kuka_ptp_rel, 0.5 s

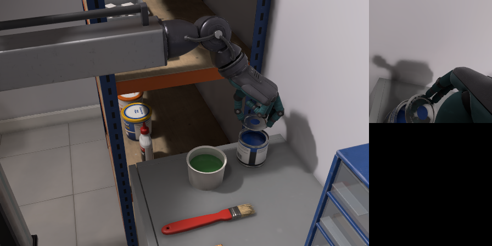R joints -88 92 292 -20 -60 35, 119 878 129, 1 0 -100, 52 85 1, 51, tips 16 13 122, 23 79 123, 6 79 123, -8 28 65, -17 30 57. Torso joints 606. Camera 716 528 629, -76 22 -61, 29 96 0

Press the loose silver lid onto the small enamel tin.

PTP_REL {A1 0.06, A2 -2.54, A3 1.0, A4 -0.52, A5 2.40, A6 0.99}
GRIP(36.3)
